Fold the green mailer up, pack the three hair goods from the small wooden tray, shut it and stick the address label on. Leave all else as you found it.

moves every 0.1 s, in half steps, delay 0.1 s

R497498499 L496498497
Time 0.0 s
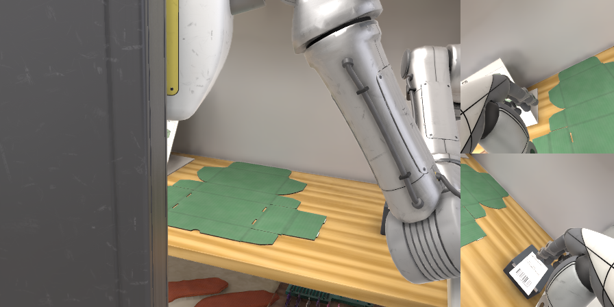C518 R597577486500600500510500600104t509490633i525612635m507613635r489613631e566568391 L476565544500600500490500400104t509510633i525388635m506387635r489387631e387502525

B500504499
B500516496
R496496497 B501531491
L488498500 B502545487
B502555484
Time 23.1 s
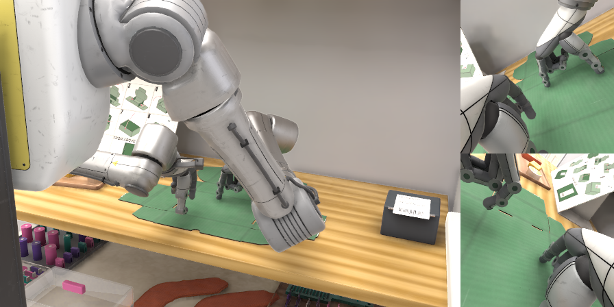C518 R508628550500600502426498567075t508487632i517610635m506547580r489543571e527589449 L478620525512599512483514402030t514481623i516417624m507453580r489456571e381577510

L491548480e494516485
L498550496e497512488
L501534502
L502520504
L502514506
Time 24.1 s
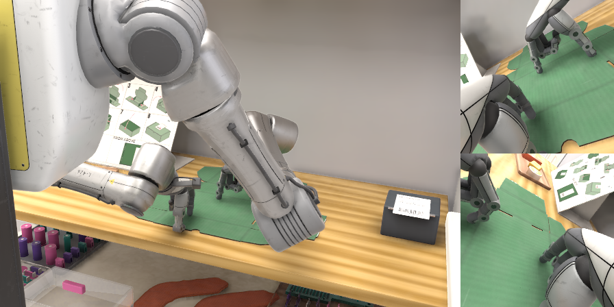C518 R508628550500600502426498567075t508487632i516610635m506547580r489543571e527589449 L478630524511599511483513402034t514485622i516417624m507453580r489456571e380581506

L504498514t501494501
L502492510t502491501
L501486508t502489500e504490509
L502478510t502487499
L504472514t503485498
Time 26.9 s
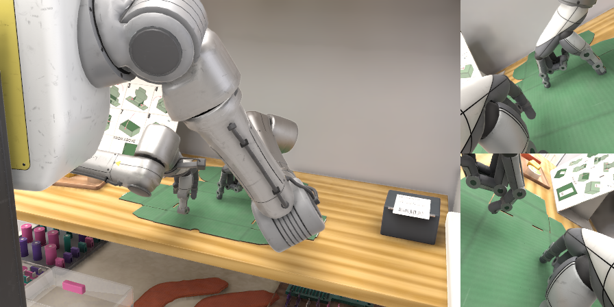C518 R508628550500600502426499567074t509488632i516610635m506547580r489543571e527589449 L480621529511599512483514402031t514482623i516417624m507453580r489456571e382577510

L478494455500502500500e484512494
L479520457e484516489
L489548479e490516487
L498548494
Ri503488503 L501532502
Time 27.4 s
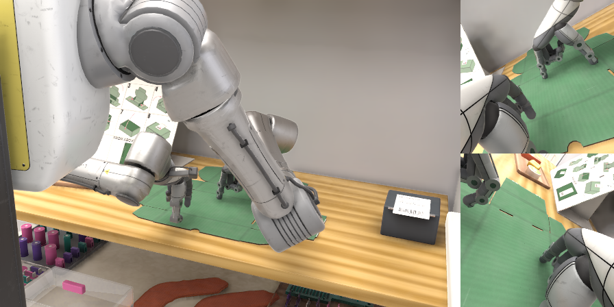C518 R508628550500600502426499568074t509488632i516610635m506547580r489543571e527589449 L476625521512599512482514403031t514482623i516417624m507453580r489456571e379580508

L501522502
L500516504
L504508509
L505504517
L510504528
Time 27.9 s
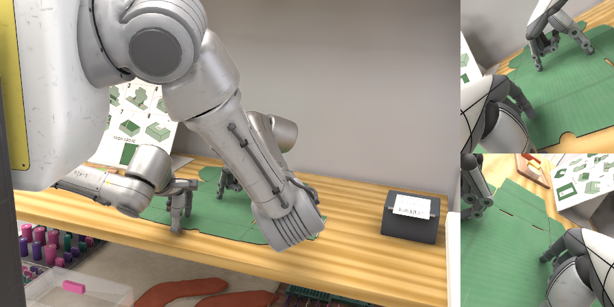C518 R508628550500600502426499567074t509488632i516610635m506547580r489543571e527589449 L477630522511599512482514403031t514482622i516417624m507453580r489456571e379581506

L512504534
L509500525t500498501
L506498515t501492501
L504492509t502488501e504492509
L504488509t502485500
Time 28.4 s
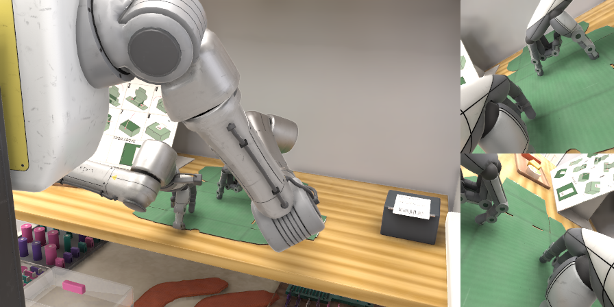C518 R508628550500600502426499567074t509488632i516610635m506547580r489543571e527589449 L478629526511599511482513403040t513491623i516417624m507453580r489456571e381579508

L503480512t503484499
L504474514t503481498
L505470517t504479497
Ri504488503 L508470523t504477496
L509478520t505475495
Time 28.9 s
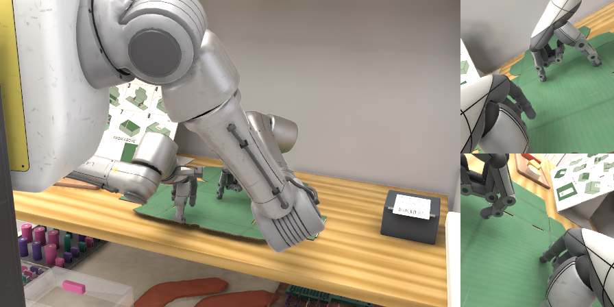C518 R508628550500600502426499567074t509488632i516610635m506547580r489543571e527589449 L479625527511599511481513403041t512492625i516417624m507453580r489456571e381578510

Lt504477495
Lt500504500
Lt498511502
Lt498511502
Lt499506501
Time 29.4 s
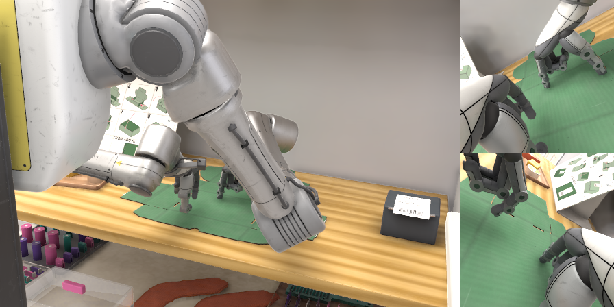C518 R508628551500600502427499568074t509488632i516610635m506547580r489543571e527589449 L480622530511599512482514403025t515476621i516417624m507453580r489456571e382576511

hold
hold
hold
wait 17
L497500497
L488496477500502500500
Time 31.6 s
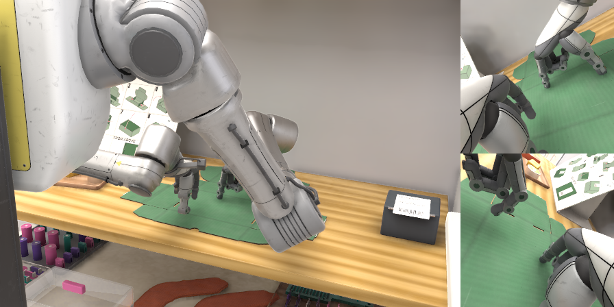C518 R508628550500600502426499568074t509488632i516610635m506547580r489543571e527589449 L480622530511599512482514403030t514481622i516417624m507453580r489456571e382576511

L477496458e482508495
L480516459500502500500e483512492
L487540475
L496544491
L500530500
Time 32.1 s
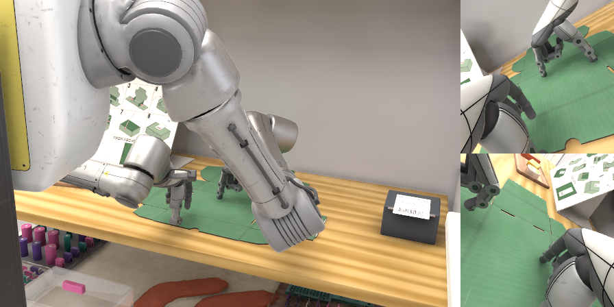C518 R508628550500600502426499568074t509488632i516610635m506547580r489543571e527589449 L476626522512599512481514403030t514481622i516417624m507453580r489456571e379579509

L502520504
L502516504
hold
hold
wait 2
Ri505488503
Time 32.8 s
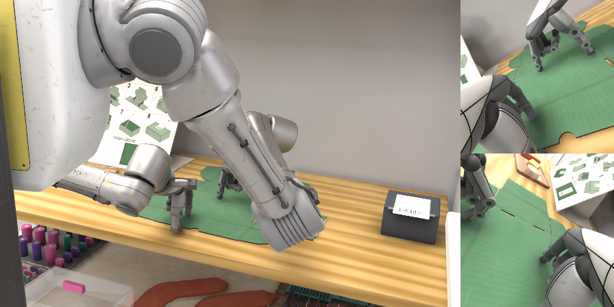C518 R508628550500600502426499568074t509488632i516610635m506547580r489543571e527589449 L476630523512599511481514403030t515481622i516417624m507453580r489456571e379581507

L503504507t500501501
L506504513
L506504519
L506504519
L504504514t500500502
hold
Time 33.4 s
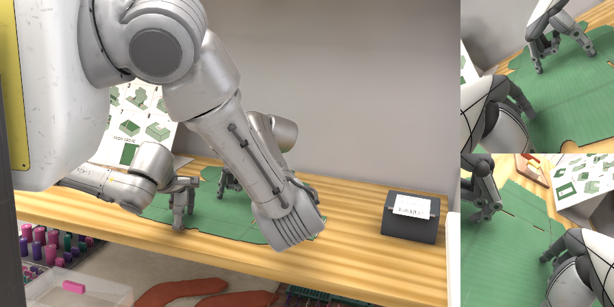C518 R508628550500600502427499568074t509488632i516610635m506547580r489543571e527589449 L478630525512599511481513403033t514484622i516417624m507453580r489456571e379580508

Lt501496502
Lt501495501
Lt501494501
Lt501493501
hold
Lt501492501
Ri504488503
Lt501491500
hold
Lt502490500
hold
Lt502489500
hold
Lt502489500
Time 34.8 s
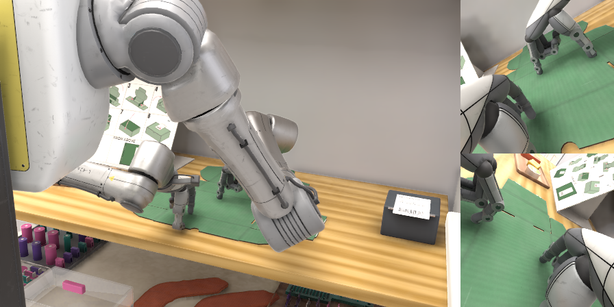C518 R508628550500600502426499568074t509488632i516610635m506547580r489543571e527589449 L478630525512599511480513403033t514484623i516417624m507453580r489456571e379580508

Lt502488500
hold
Lt502488499
Lt502487499
hold
hold
Lt502487499
Lt502486499
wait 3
Lt503485499
hold
hold
Ri505488503
hold
L503504512
hold
L503504512
L503504512t503485498
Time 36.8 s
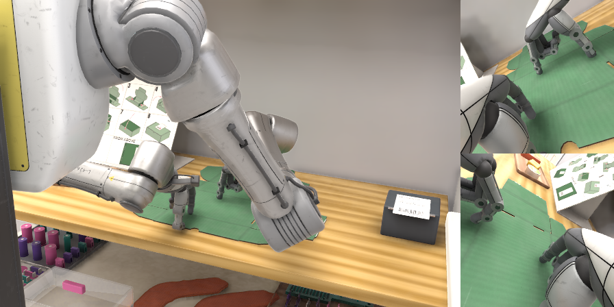C518 R508628550500600503426499568074t509488632i517610635m506547580r489543571e527589449 L478630525512599511480513403032t514483623i516417624m507453580r489456571e379580508

hold
hold
Ri504488503
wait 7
Lt503485498
Lt503485497
hold
hold
hold
hold
hold
Lt503485498
hold
Lt503486499
hold
hold
hold
L502500510e503492507
L503498512t502487499e503492507
Ri503488503 L503496512t502487498
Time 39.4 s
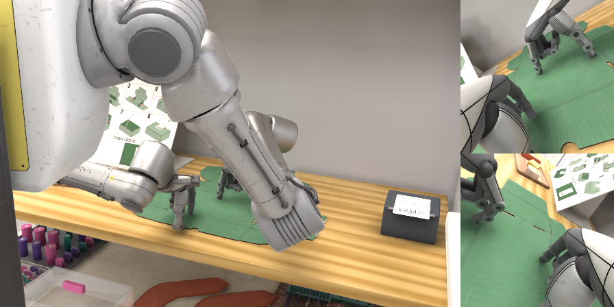C518 R508628550500600502426499568074t509488632i517610635m506547580r489543571e527589449 L478630526512599511480513403034t514485623i516417624m507453580r489456571e380579508

L502494510
hold
hold
hold
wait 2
L502494510
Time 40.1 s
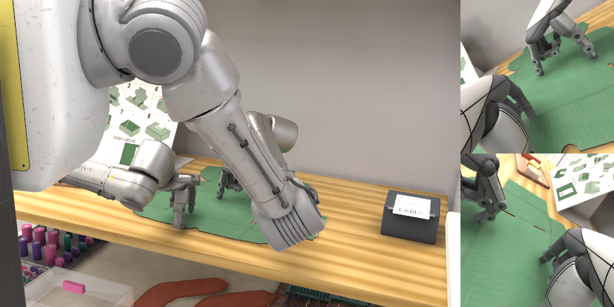C518 R508628550500600502426499567074t509488632i516609635m506547580r489543571e527589449 L478629526511599511480513403035t514486623i516417624m507453580r489456571e380579509

L502490510
L502486510
L502486510
L502490510
hold
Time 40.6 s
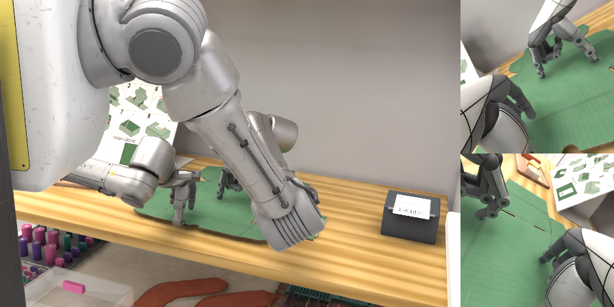C518 R508628550500600502426499567074t509488632i516609635m506547580r489543571e527589449 L478627526512599511480513403035t514486623i516417624m507453580r489456571e380578509

hold
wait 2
L503488512
L505478515
L506472519
L507470521
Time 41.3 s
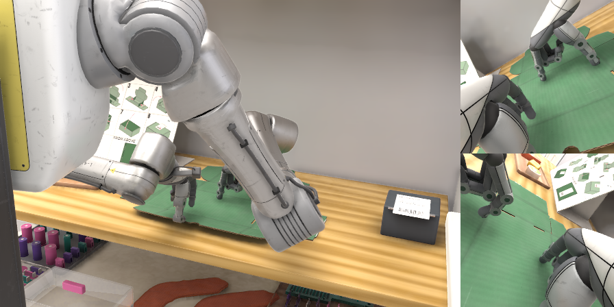C518 R508628550500600502426499567074t509488632i516609635m506547580r489543571e527589449 L478625527512599511480513403036t513487623i516417624m507453580r489456571e380578510

L506478519
hold
hold
hold
hold
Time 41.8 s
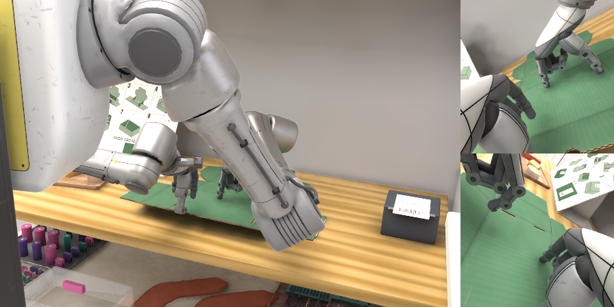C518 R508628550500600502426499567074t509488632i516609635m506547580r489543571e527589449 L479621528512599511480513403037t513488623i516417624m507453580r489456571e381576511

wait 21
Ri504488503
hold
hold
hold
hold
hold
hold
hold
hold
hold
hold
hold
hold
hold
L493498490e494498502
L484500472502500499500
L484528468t502492499
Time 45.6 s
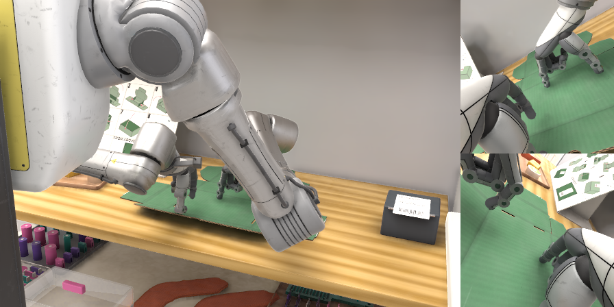C518 R508628550500600502426499568074t509488632i517609635m506547580r489543571e527589449 L478620527512599511480514403026t515477621i516417624m507453580r489456571e380576511

L489556474t499505502
L497552488t499508502
L502526504t499507501
L506508515e505492507
L506500519
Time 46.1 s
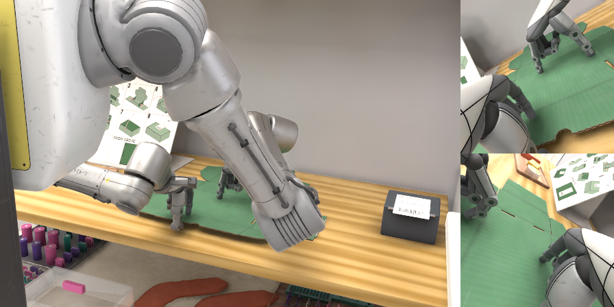C518 R508628550500600502426499568074t509488632i517609635m506547580r489543571e527589449 L477629524512599512480514403029t515480622i516417624m507453580r489456571e378580507

L506492513
L503480507
L504468509
Ri503488502 L504460514t500498500
L504456520503500501500
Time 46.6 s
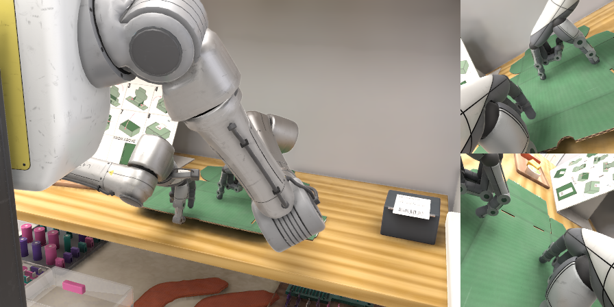C518 R508628550500600502426499568074t509488632i517609635m506547580r489543571e527589449 L478625527512599512480514403033t514484623i516417624m507453580r489456571e379578509

Ri503488503 L507458525504500500500t501496500e508476523
L508462534506500499500t501494499
L507466541507500501500
L505474548509502500500t502490499
L507484551511502500500t502489499
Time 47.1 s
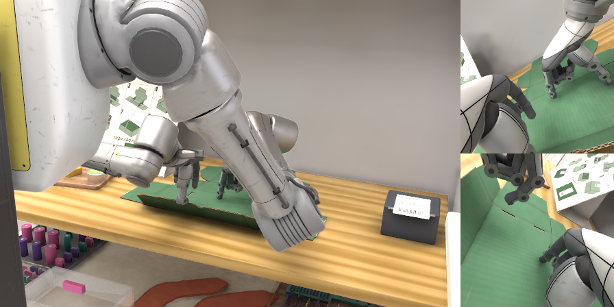C518 R508628550500600502426499567074t509489632i517610635m506547580r489543571e527589449 L480615533512598516480518404037t513488623i516417624m507453580r489456571e381573514

L504500555513500499500t502487499
L502516556513500501500t502486499e502488510
L504528555515498500500e504492505
L509522551515496500500t501493500e513494501
L512522543513500499500t501495500e511496500
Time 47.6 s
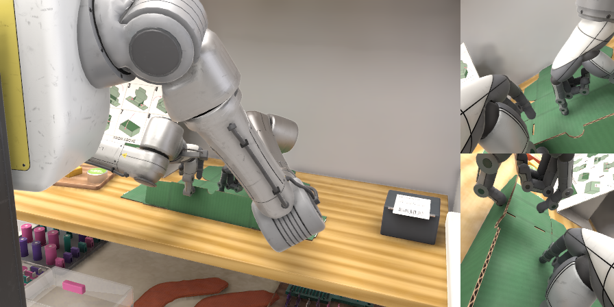C518 R508628550500600502426499567073t509489632i517609635m506547580r489543571e527589449 L482616546512596526480528406027t515478622i516417624m507453580r489456571e382569517

Ri503489502 L514522537508506499500t501497500
L510520528t500498500
L506518519t500499500
Ri502488503 L504514514
Lt500497501
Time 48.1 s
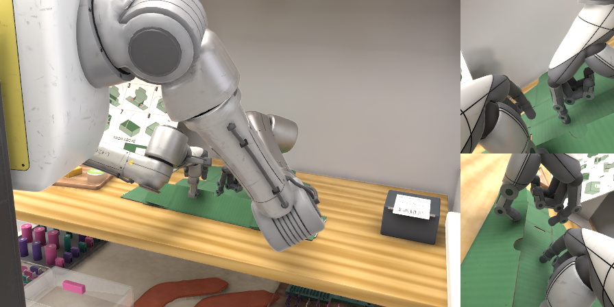C518 R508628550500600502426499567073t509489632i516610635m506547580r489543571e527589449 L485619553513595530478532408029t515480621i516417624m507453580r489456571e385568517

hold
Lt501496502
hold
Lt500496503
L501514506
hold
